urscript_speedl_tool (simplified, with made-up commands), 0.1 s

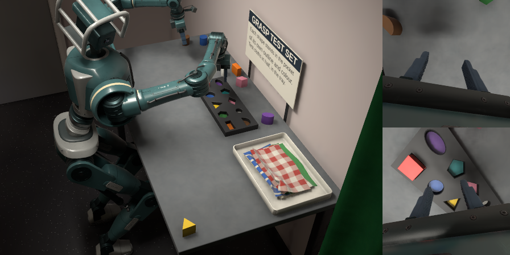R 125 1144 1649, 7 100 6, 99 -6 -15, 54. L -37 1120 1967, 19 98 5, 16 2 -99, 66. Base. Camera 1247, 0 66 75, 100 0 0

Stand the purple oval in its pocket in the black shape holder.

right: speedl(in_tool([-0.051, 0.099, 0.004, -0.11, 0.10, 0.69]), a=5)
right: rq_move(130)
left: speedl(in_tool([0.057, -0.009, 0.029, -0.01, 0.05, 0.00]), a=5)
left: rq_move(103)
set_base([0.000, 0.000, 0.00])
